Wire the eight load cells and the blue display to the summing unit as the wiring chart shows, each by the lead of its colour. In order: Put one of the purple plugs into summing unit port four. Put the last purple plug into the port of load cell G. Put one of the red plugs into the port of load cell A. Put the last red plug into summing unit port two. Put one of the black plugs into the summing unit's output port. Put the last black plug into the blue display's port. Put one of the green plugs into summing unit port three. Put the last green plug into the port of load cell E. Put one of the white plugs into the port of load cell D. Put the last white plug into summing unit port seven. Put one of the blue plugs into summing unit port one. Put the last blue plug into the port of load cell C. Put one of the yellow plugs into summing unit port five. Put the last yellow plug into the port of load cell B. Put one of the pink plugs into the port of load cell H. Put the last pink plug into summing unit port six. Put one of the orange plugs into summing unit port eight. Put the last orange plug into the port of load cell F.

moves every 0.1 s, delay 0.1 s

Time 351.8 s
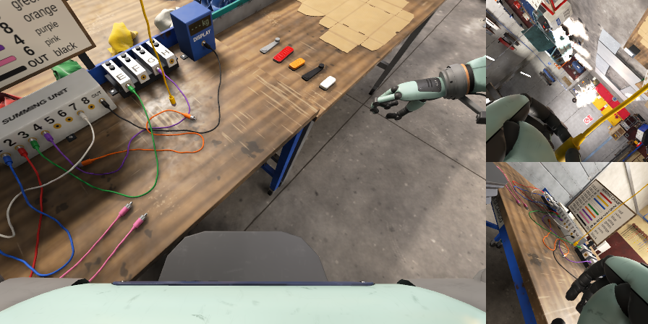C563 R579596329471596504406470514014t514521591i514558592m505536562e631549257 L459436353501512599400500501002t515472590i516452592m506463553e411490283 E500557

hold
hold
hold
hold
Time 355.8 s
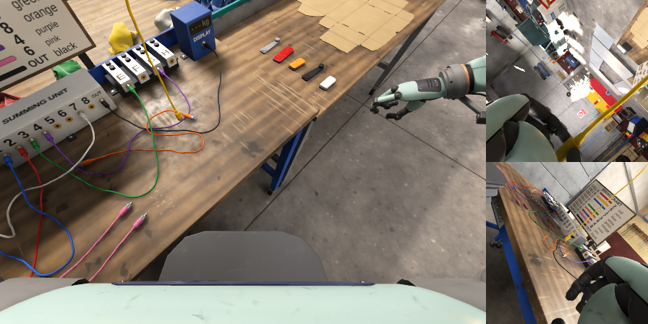C563 R579596329471595504406470514014t514521591i514558592m505536562e631549257 L446436340495512599400500495002t516472590i516452591m506463553e400492276 E500557

L469499470499496500500
L467498467499496500500
L467498465500496500500
L469499467500496500500
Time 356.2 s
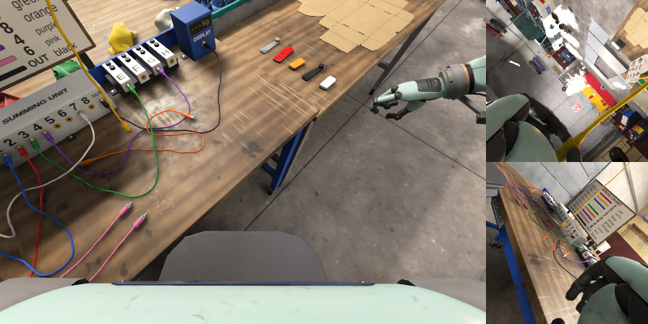C563 R579596329471595504406470514014t514521591i514558592m505536562e631549257 L433436327489512599401500489002t516472590i516452591m506463553e392494268 E500557

L472499472499496500500
L477499477499497500500
L481498480500498500500
L483498482500498500500
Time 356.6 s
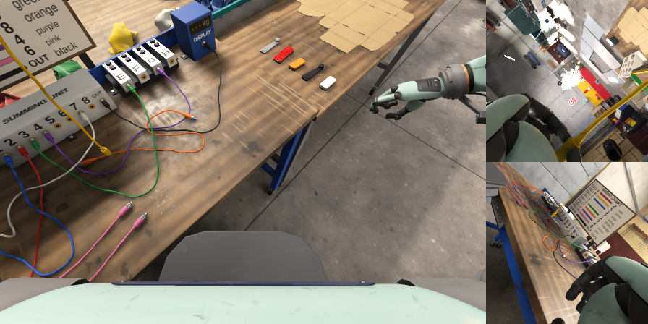C563 R579596329471596504406470514014t514521591i514558592m505536562e631549257 L422436316485512598401500484002t516472590i516452591m506463553e386496261 E500557

L483499482499497500500
L484499483
L486498485500498500500
L490498489
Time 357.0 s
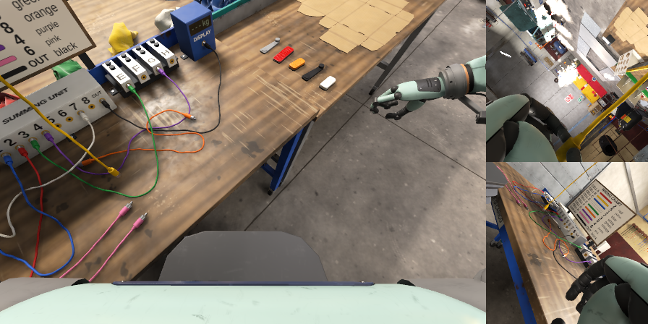C563 R579596329471596504406470514014t514521591i514558592m505536562e631549257 L414436309482512598402500481002t516472590i516452591m506463553e383497257 E500557

L494499493
L498499496
hold
hold
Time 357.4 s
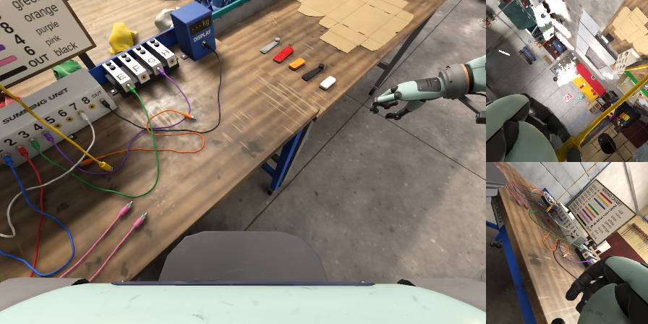C563 R579596329471596504406470514014t514521591i514558592m505536562e631549257 L412436306481512597402500480002t516472590i516452591m506463553e382497255 E500557

hold
hold
hold
hold
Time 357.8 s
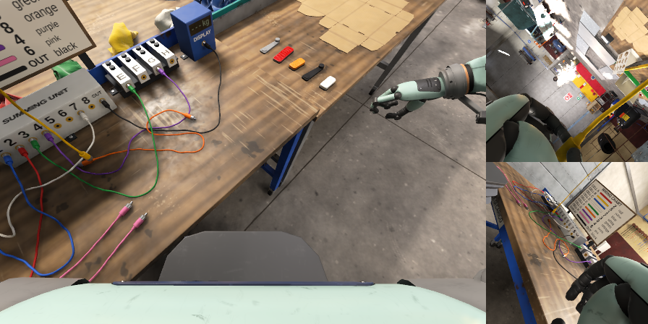C563 R579596329471596504406470514014t514521591i514558592m505536562e631549257 L412436306481512597402500480002t516472590i516452591m506463553e382497255 E500557

L500499499
hold
hold
hold
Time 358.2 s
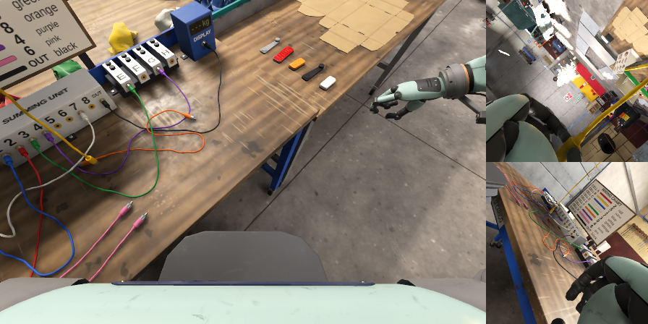C563 R579596329471596504406470514014t514521591i514558592m505536562e631549257 L412436306481512597402500480002t516472590i516452591m506463553e382497255 E500557

hold
B500500501
B501503509
B503507523
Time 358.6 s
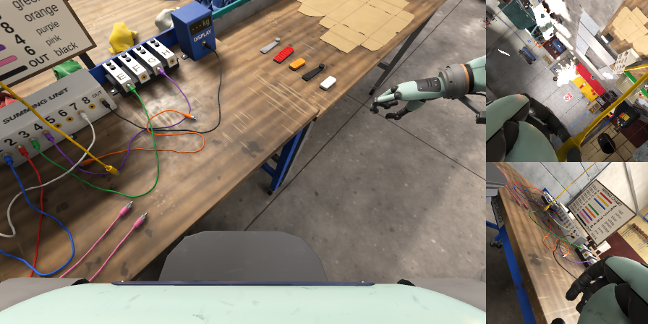C563 R579596329471596504406470514014t514521591i514558592m505536562e631549257 L412436306481512597402500480002t516472590i516452591m506463553e382497255 E500557

B505510538
B507513551
B508517561
B509519567
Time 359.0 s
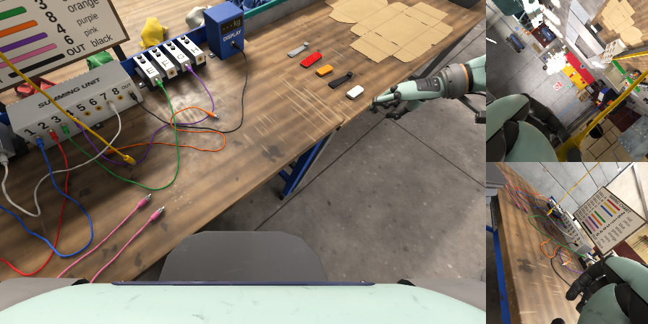C563 R579597329471595504406470514014t514521591i514558592m505536562e632549254 L412436307480512597402500480002t516472590i516452591m506463553e383498257 E500557

B509520571
B509520572
L500498496 B508519569
B508518563
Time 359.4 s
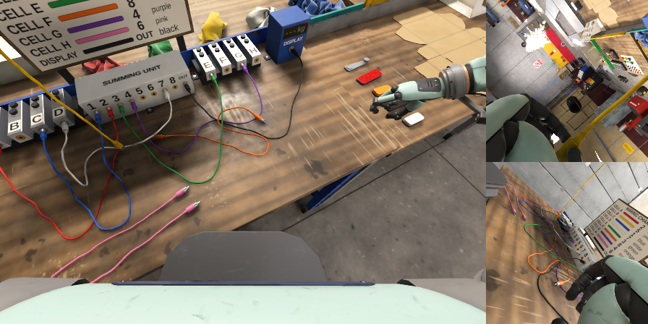C563 R579596329471596504406470514014t514521591i514558592m505536562e633549253 L412436306481512597402500480002t516472590i516452591m506463553e385497257 E500557

B507515554
B506512543
B504508529
B502504515
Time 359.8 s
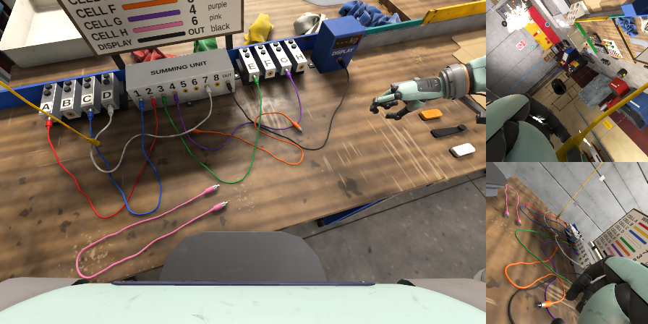C563 R579596329471596504405471514014t514521591i514558592m505536562e633549255 L412436306481512597402500481002t516472590i516452591m506463553e384497256 E500557

hold
Lt500482490
hold
hold
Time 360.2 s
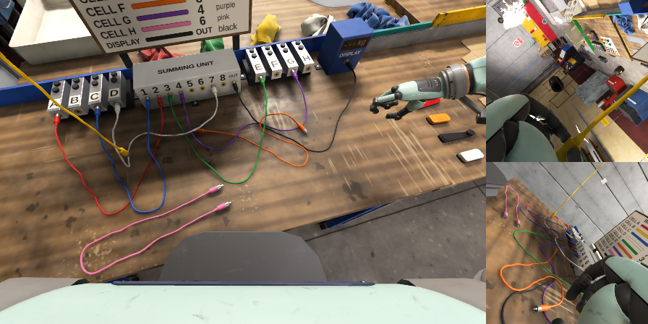C563 R579596329471596504406470514014t514521591i514558592m505536562e631549257 L413436306481512597402500480002t516472590i516452591m506463553e382497255 E500557

hold
hold
hold
hold
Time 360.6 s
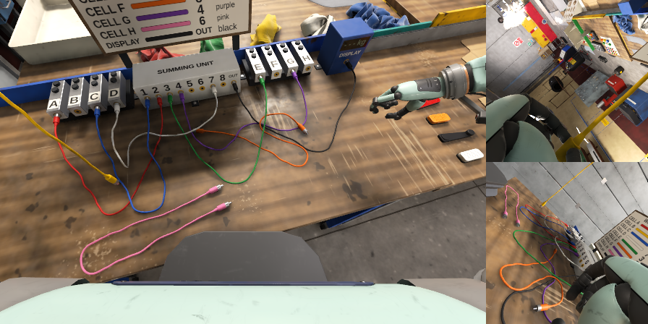C563 R579596329471596504406470514014t514521591i514558592m505536562e631549257 L412436306481512597402500480002t516472590i516452591m506463553e383497255 E500557

hold
hold
hold
hold
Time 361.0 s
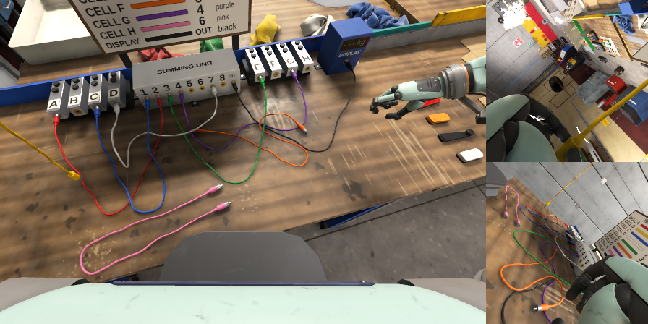C563 R579596329471596504406470514014t514521591i514558592m505536562e631549257 L412436306481512597402500480002t516472590i516452591m506463553e382497255 E500557

L507509505
L516519511
L523524514
L529526516498501500500
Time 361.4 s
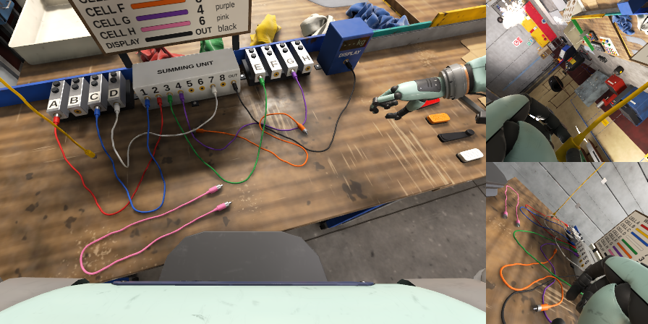C563 R579596329471596504406470514014t514521591i514558592m505536562e631549257 L417442310480512597402500480002t516472590i516452591m506463553e381500255 E500557

L539525518496501499500
L549524520495500499500
L552526520494500499500
L551529519494500499500
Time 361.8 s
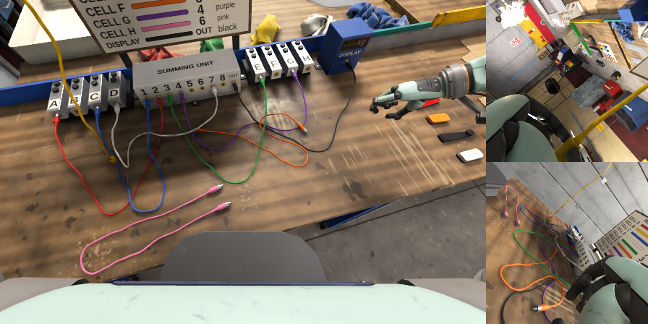C563 R579596329471596504406471514014t514521591i514558592m505536562e631549257 L436454319480518596402500480002t516472590i516452591m506463553e381502259 E500557

L546534517493500498500
L541540515492500498500e509499515
L535546514491500498500
L530550512491500498500
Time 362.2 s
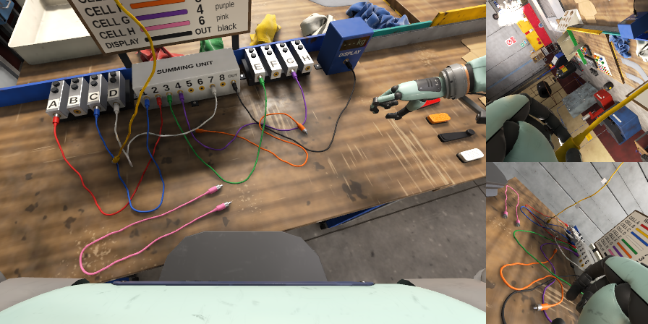C563 R579596329471596504406470514014t514521591i514558592m505536562e631548257 L455470327480529594402500479002t516472590i516452591m506463553e386500267 E500557

L524553511489500498500
L519556509487500497500
L515557506485500496500
L511558504483500496500
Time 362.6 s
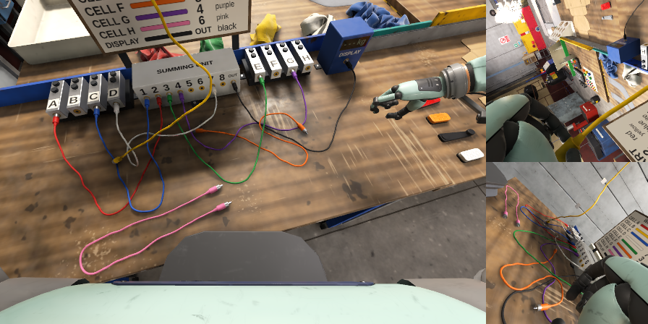C563 R579596329471596504406470514014t514521591i514558592m505536562e631548257 L466496332481546587402500478002t516472590i516452591m506463553e387503273 E500557

L507559503483500496500
L505559503484500497500
L504559503484500497500
L504560504484499496500e498517510
